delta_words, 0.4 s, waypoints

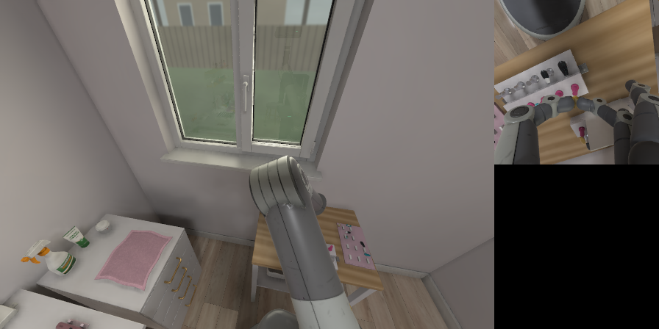R 255 800 428, -2 100 1, -79 -2 61, 3, tips 0 -16 158, 30 95 176, 0 10 160, -30 95 176. Base. Camera 891, 0 62 79, 100 0 0

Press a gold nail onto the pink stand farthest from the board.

R left 1 down 29 near 1 cw 1 close 3t500513493i500500500m500479486r500501500 B500500500
